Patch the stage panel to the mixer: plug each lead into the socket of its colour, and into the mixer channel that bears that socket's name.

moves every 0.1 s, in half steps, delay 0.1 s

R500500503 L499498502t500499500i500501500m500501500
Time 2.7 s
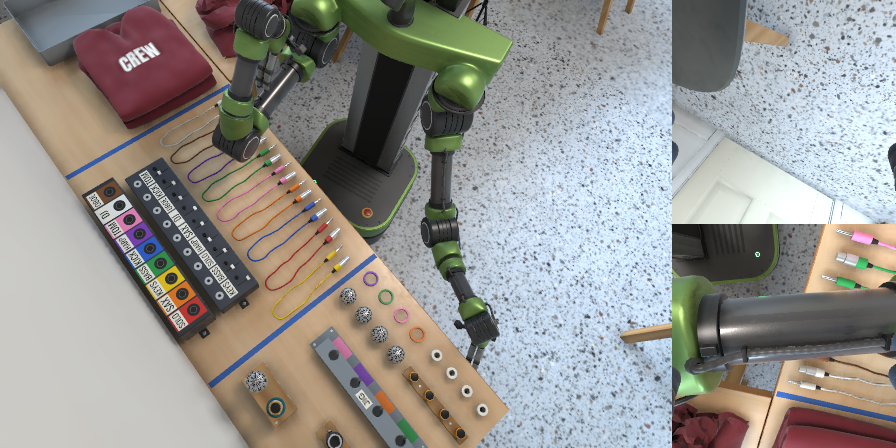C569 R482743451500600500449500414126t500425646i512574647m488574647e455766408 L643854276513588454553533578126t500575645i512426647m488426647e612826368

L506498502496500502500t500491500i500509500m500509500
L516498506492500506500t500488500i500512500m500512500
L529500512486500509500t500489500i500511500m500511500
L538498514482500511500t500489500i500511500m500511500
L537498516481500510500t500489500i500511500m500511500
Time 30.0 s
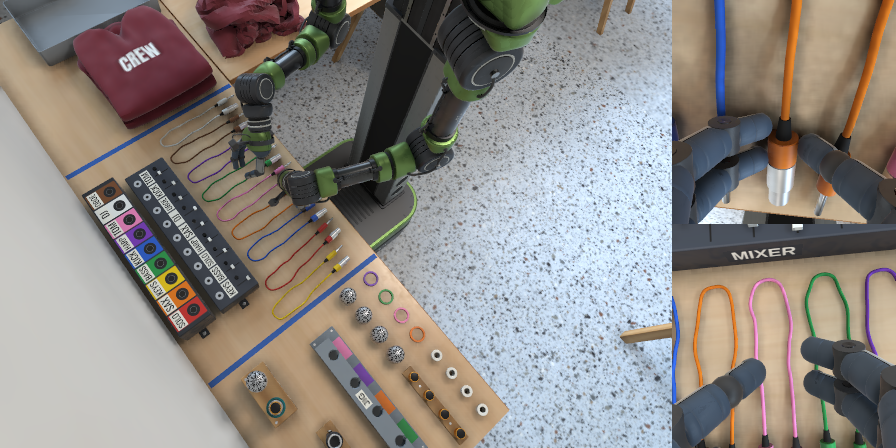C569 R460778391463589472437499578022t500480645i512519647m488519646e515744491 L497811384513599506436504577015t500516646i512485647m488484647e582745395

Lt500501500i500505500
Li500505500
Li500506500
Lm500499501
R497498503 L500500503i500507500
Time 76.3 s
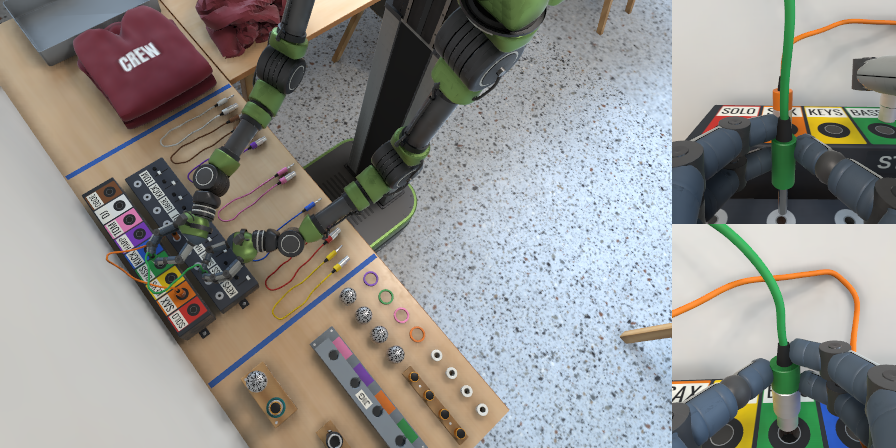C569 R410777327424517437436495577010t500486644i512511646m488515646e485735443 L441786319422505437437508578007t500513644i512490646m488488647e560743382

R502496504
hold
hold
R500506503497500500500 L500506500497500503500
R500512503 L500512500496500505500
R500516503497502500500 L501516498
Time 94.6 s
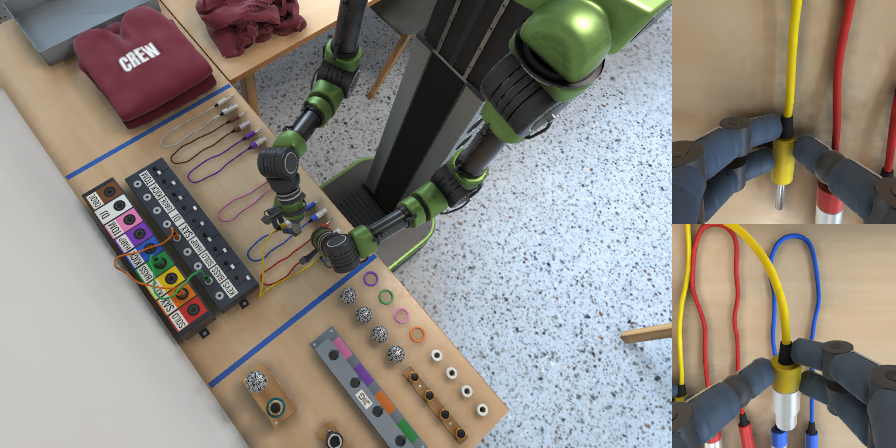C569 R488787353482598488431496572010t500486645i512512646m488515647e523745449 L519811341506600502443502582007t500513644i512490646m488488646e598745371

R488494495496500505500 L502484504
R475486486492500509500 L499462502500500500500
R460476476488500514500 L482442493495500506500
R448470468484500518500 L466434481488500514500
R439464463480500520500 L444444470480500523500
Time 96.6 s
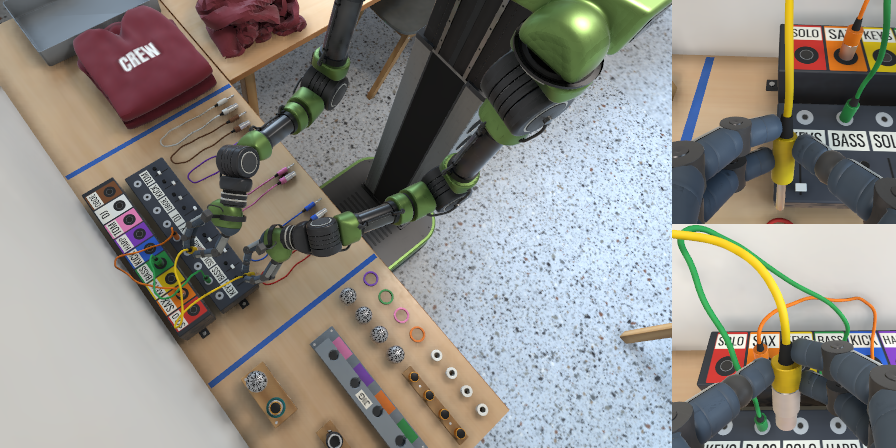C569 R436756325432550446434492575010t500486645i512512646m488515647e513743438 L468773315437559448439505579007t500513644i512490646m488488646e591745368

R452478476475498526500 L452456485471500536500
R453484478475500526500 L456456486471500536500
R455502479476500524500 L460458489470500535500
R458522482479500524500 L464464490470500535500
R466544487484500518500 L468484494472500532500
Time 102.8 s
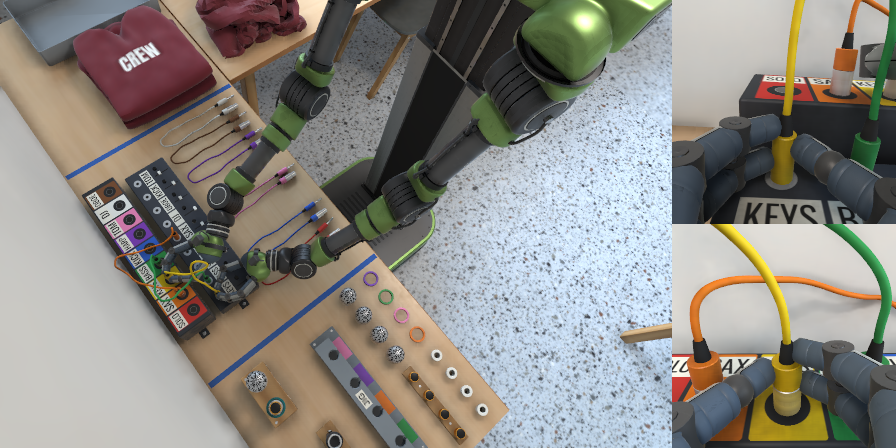C569 R419784317424516438436491576010t500487645i512512646m488515647e500736424 L449796309422504437437503578007t500513644i512490646m488488646e563738356

R503498503499500502500t500501499i500501499m500497498 L503498500t500501500i500499500m500499500
Rt500492501i500508501m500505500 Lt500502500i500498500m500498500
Rt500491501i500509501m500506500 Lt500503500i500497500m500497500
Rt500491501i500508501 Lt500503500i500496500m500496500
Ri500504501 Lt500503500i500496500
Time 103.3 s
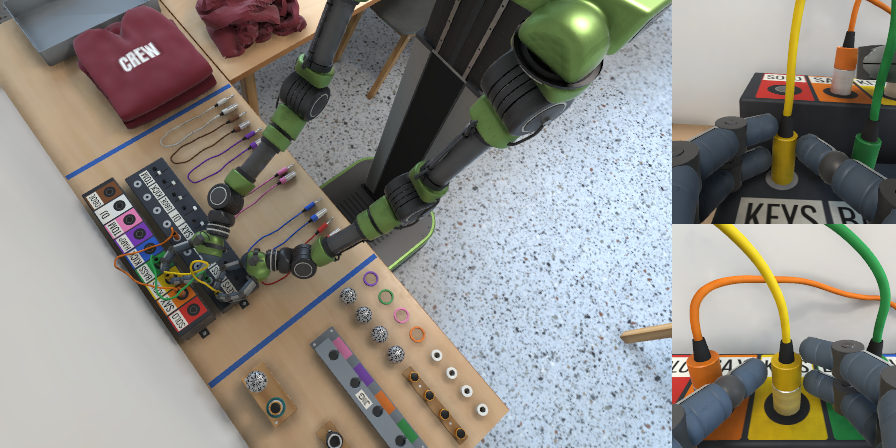C569 R419785317423515438436491576023t500479645i512519647m488520647e501737425 L449796308423505437437503578013t500516644i512487646m488485646e566740357

Rt500496500i500501500m500501500 L503498503
Rt500498500 Li500496500m500498500
Lt500501501
Rt500501500 L503498503t500501501
L503498503t500501501
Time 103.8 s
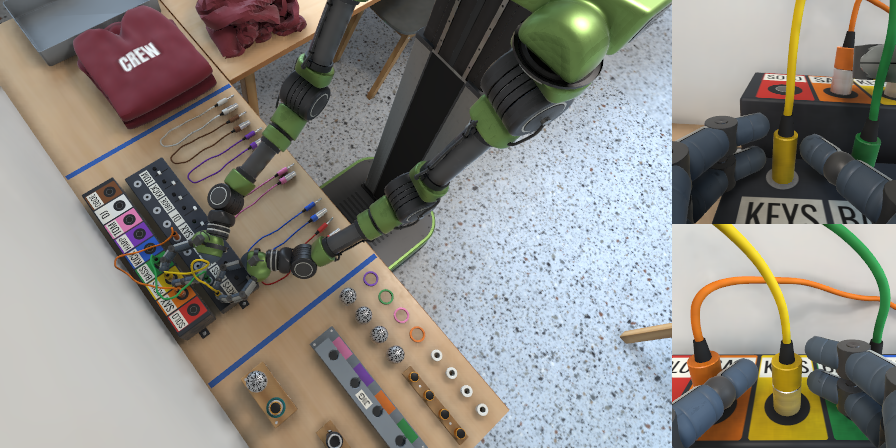C569 R419784317423515438436491576030t500475646i512521647m488521647e501737425 L449796309423505437437503578020t500519645i512482646m488482646e567740358

Rt500502500 Li500499500
hold
hold
R518492516t500501500 L518494516
R535486530 L536490531
R554474547t500501500 L559480551
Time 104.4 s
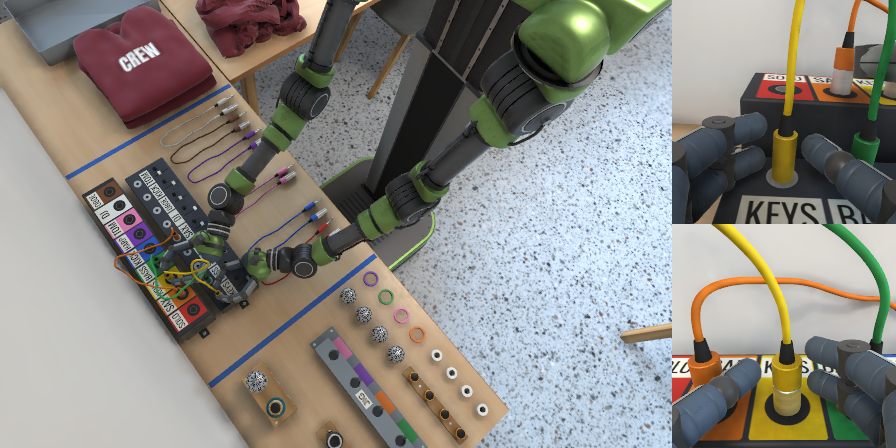C569 R419784318423515438436491576027t500477646i512521647m488521647e501737426 L450796309423505437437503578021t500520646i512481647m488481646e568740358

R568462559 L571468562t500502500i500498500m500498500
R579452568503500497500 L583458566503500497500
R584450568505500494500i500499500m500499500 L587452562508500491500t500502500m500498500
R580466554512500486500t500504499i500496499m500496499 L577460540514500483500
R571490538518500479500t500501500i500498500m500498500 L562472514520500477500
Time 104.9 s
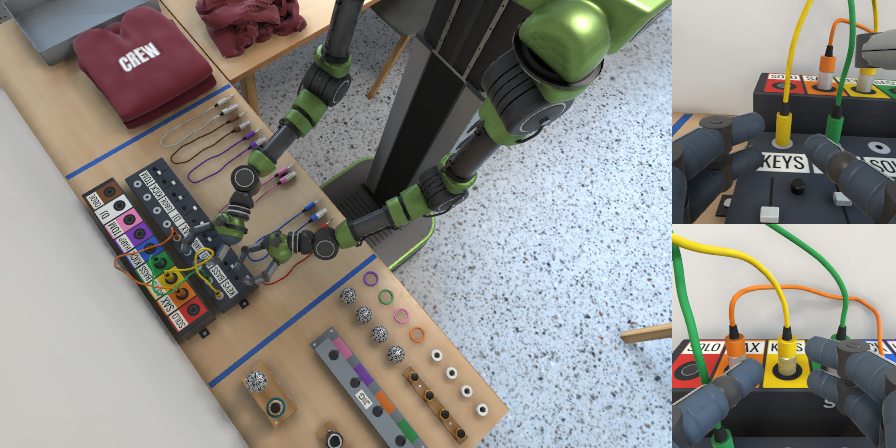C569 R434777329424518438436491576026t500478645i512521647m488521647e517744444 L465790321423509437437504578025t500522646i512479647m488480646e592745369

R561512524524500473500t500505499i500496499m500495499 L548486494524498473500
R557526517526502470500t500499500i500500501m500499500 L544496486528498468500
R558532516529502467500m500501500 L546500484529498467500
R564532518530502465500i500501500m500501500 L554498486530498465500
R568532522532500467500m500501500 L559496490530498462500
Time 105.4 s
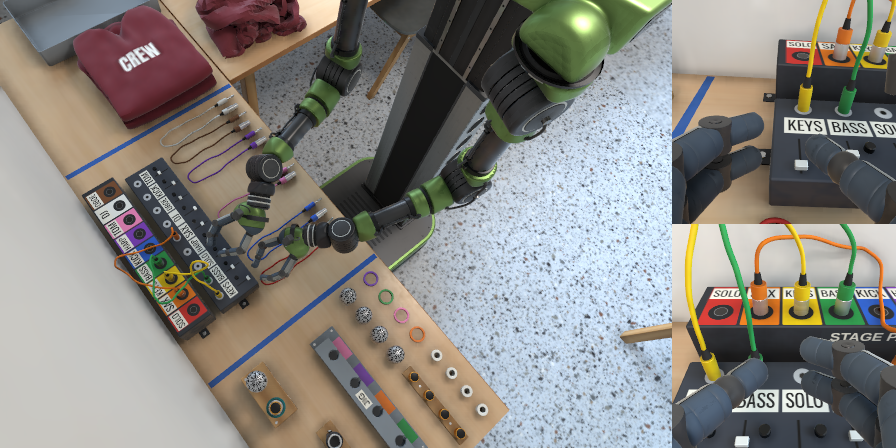C569 R449779334430542443434492575021t500481645i512519647m488518646e524745452 L477787321427535441438503579026t500522646i512479647m488479646e605745374

R570532526532500467500 L563494494531498461500
R573534529532500467500 L566490497531498461500
R577534530531502464500 L569486499530496462500
R580536533531502464500 L573480505530498462500
R583534535531502464500 L576476507531498464500
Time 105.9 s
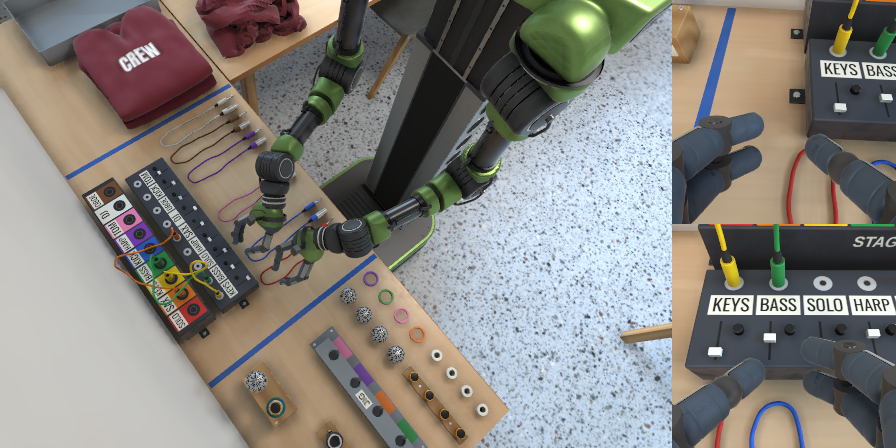C569 R465787339445571456432493573023t500480645i512519646m488519646e525745453 L491786320442566452438504579026t500522646i512479647m488479646e608745377

R586534538530500465500 L579472510531498464500
R588532539530500465500 L576468513530498465500
R592530540530500465500 L568468514525500468500
R594528542533500465500 L555472513519500475500
R595524543533500465500 L537480509514500483500
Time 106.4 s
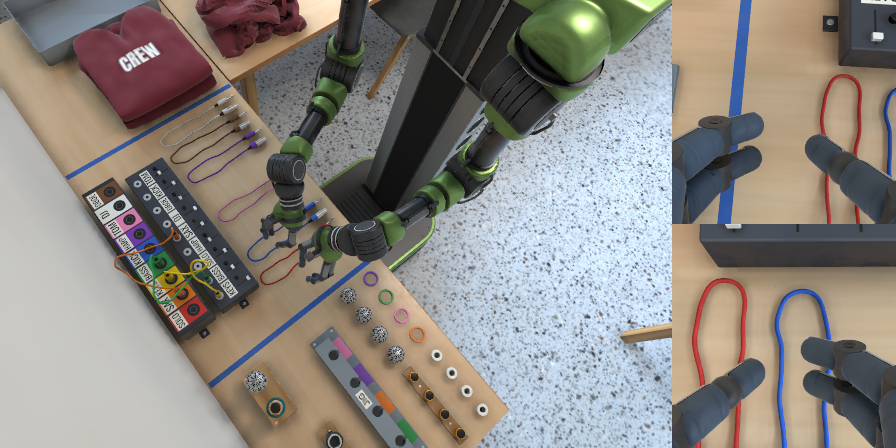C569 R484795347467591474431495572023t500480645i512519646m488519646e525745453 L508780321463587468439503579026t500522646i512479647m488479646e606745378

R594522544531500464500 L520488504
R593518546530500465500
R591514545529500467500 L502498504
R579508540525500471500
R565502532521500476500
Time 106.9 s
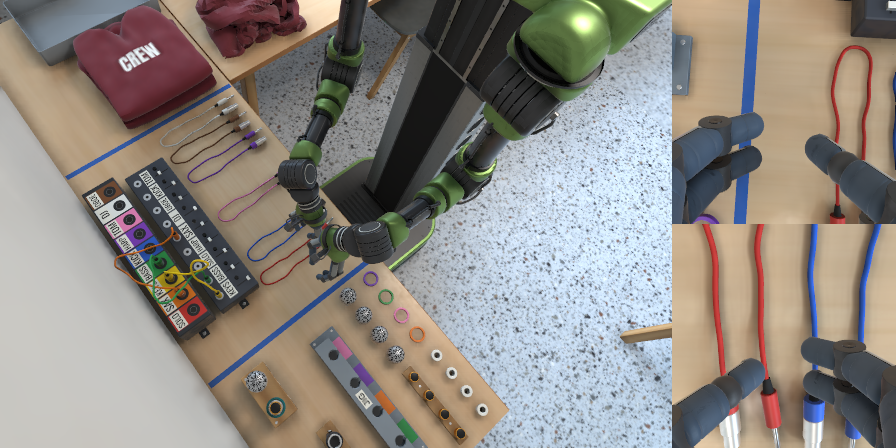C569 R506800356492600496430497572023t500480645i512519646m488519646e525745453 L513778322470592473439503579026t500522646i512479647m488479646e605745378

R543500521514500483500
R522498511
R509500505
hold
R502500501
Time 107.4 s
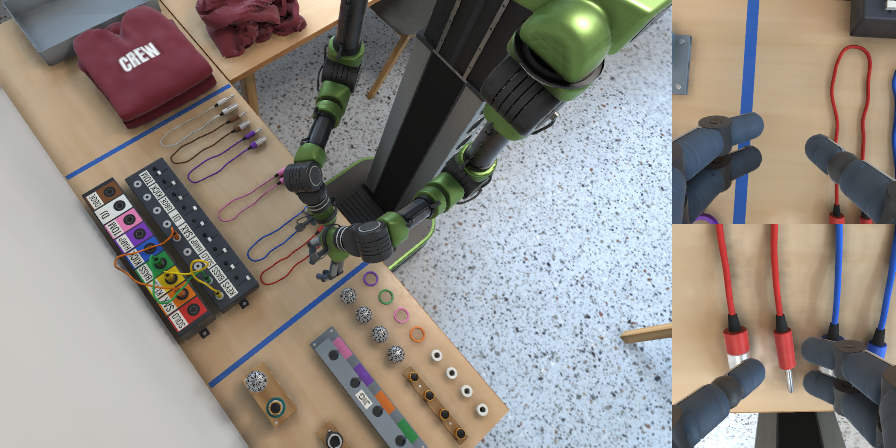C569 R515801361504600506430499571023t500480645i512519646m488519646e525745453 L513778322470592473439503579026t500522646i512479647m488479646e605745378

hold
hold
hold
L500500500
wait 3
R502514501500498500500
R499530502500496500500
R499544502500494500500
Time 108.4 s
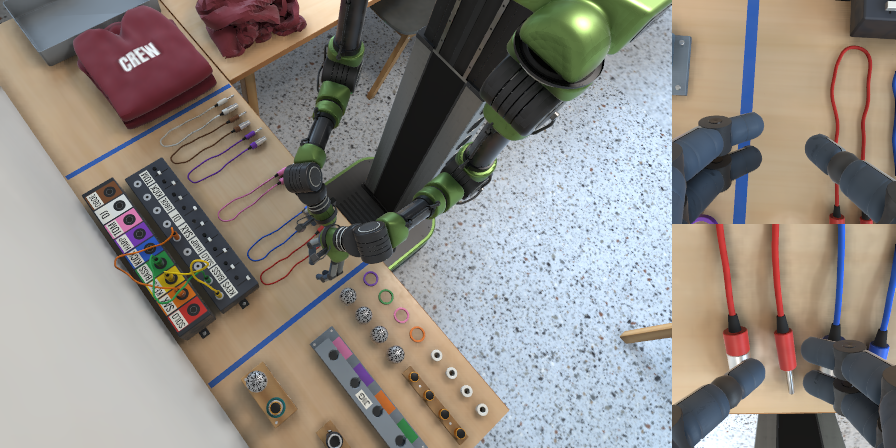C569 R515802360504600506430499571023t500480645i512519646m488519646e525745452 L512778322470592473439503579026t500522646i512479647m488479646e605745377

R499548502
R500542500499496502500
R500532500t500503500i500496500m500496500
R502518501t500504500
R502510501i500496500m500495500
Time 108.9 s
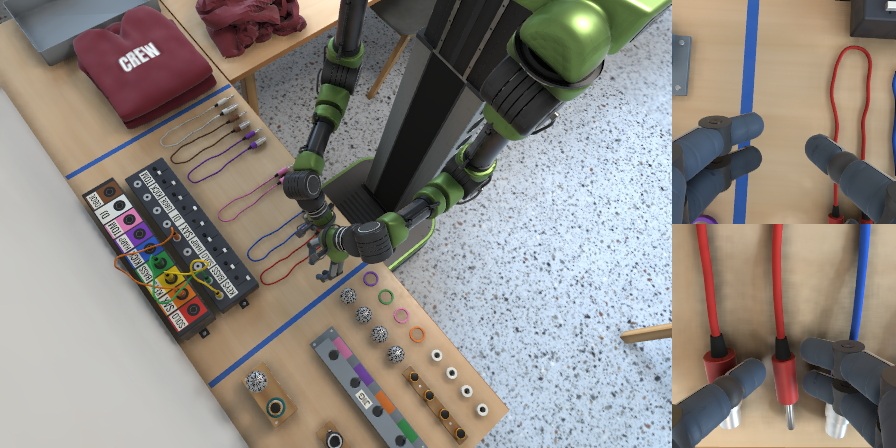C569 R515811360504600506427499569020t500481645i512517646m488517646e525745451 L512778322470592473439503579026t500522646i512479647m488479646e605745377

Rt500504500i500496500m500495500
Rt500504500i500496500m500495500
Ri500496500m500495500
Rt500499500i500496500m500501500
Ri500496500
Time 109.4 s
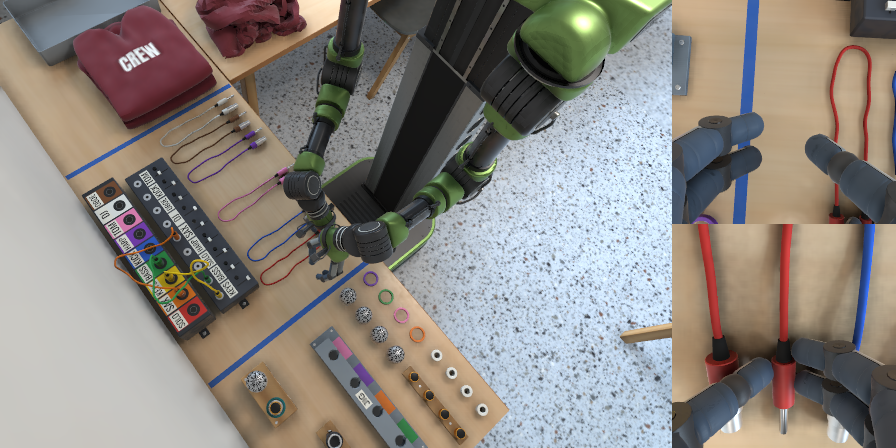C569 R515811360503600505427499569011t500485645i512513646m488512647e525745451 L513778322470592473439503579026t500522646i512479647m488479646e605745377

Ri500496500m500501499
R500504503
Ri500496500 L500498500
Rt500502499i500498499m500498499
Rt500511496i500493497m500492497
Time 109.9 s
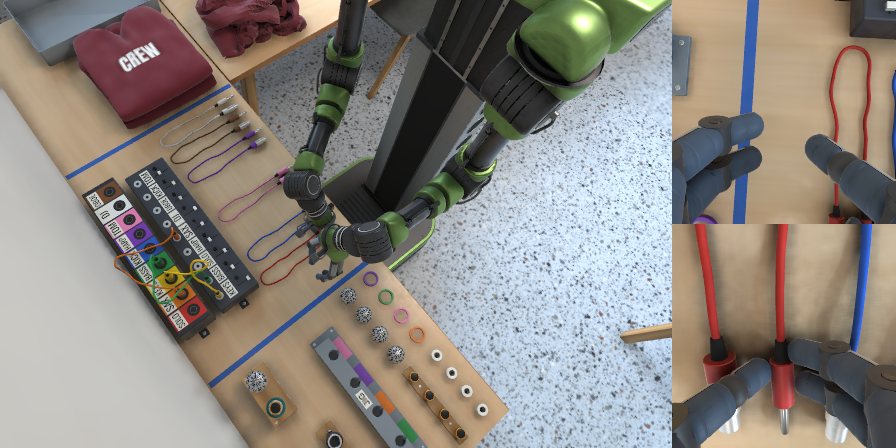C569 R515811360503600505427499569012t500483645i512511646m488513646e525745451 L512778322470592473439503579026t500522646i512479647m488479646e605745377

Rt500518492i500487495m500486495
R502502501t500519491i500485494m500485494
Rt500517492
hold
hold
R502478501 L504510514504498495500
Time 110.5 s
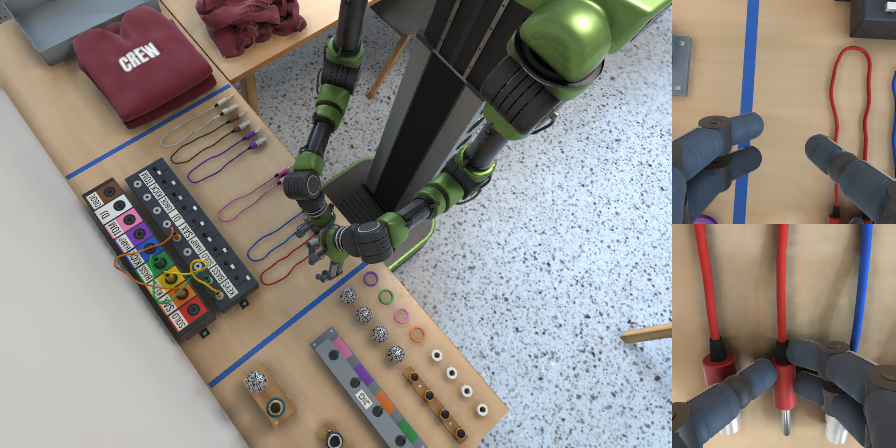C569 R515812360503600505427499569007t500487644i512510646m488512646e525745451 L512778322470592473439503579026t500522646i512479647m488479646e604745377

R497454503 L506524527509498489500
R480432504495500503500 L509540545516496482500
R457426510489500509500 L511548555520496477500
R427430514480500517500 L512554566522494474500
R403436517475500523500 L515554571525494471500
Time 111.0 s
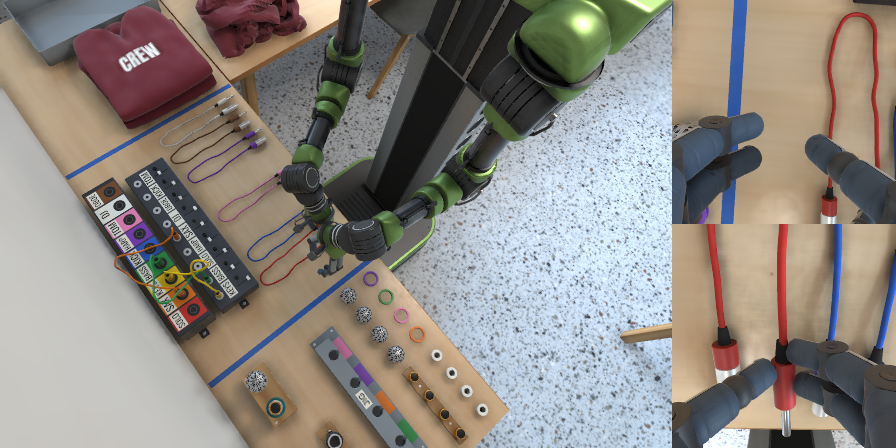C569 R512802361501600503427499569007t500487644i512510646m488512646e525745453 L514784328479596480437503578026t500522646i512479647m488479646e605745377

R395440517473500525500 L515554574525494471500
R399444518473500525500 L515550574525496471500
R419452514479500521500 L513544570524496473500
R438464510484500515500 L513536564522496474500
R464476505491500511500t500516493i500485493m500484493 L512526553518496479500
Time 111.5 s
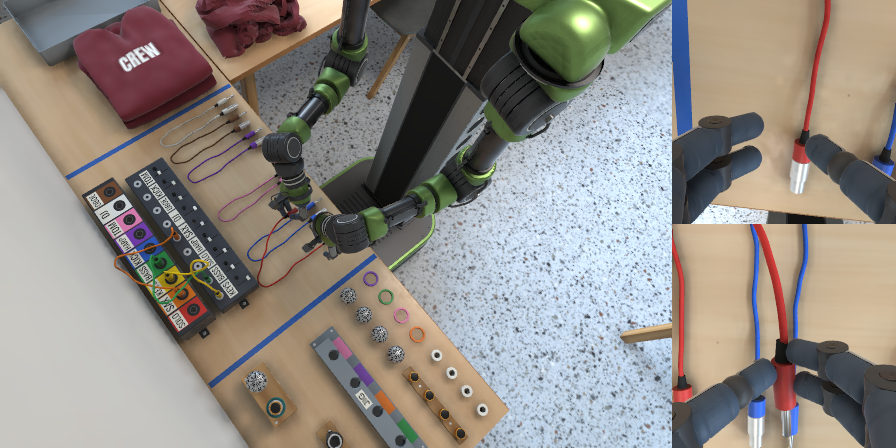C569 R491789365484598484428499569007t500487644i512510646m488512646e529745460 L518796344502600496435504576026t500522646i512479647m488479646e604745375

L510518540514496483500
R497496503 L505510525
hold
hold
hold
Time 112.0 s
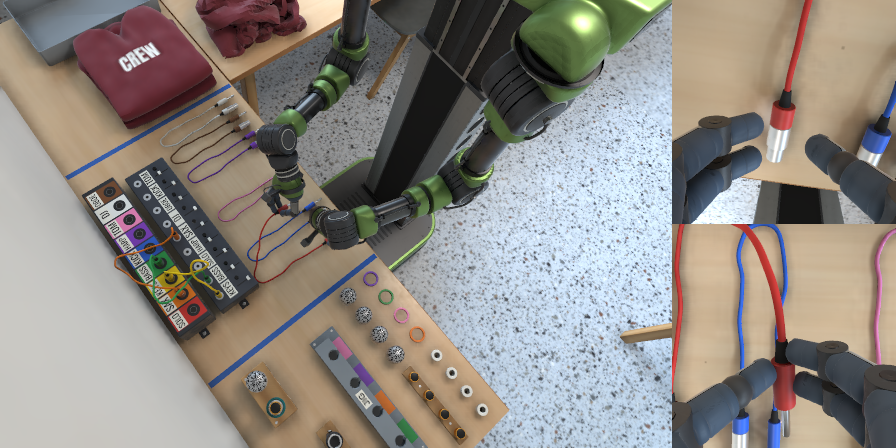C569 R486786365480596481428499569007t500487644i512510646m488511646e529745461 L520800352514599506434505575026t500522646i512479647m488479646e602745373

hold
hold
R502500501
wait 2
R502500501 L503516500502504501500
L506532500502510501500
L507544498502512501500
L507546498500512500500
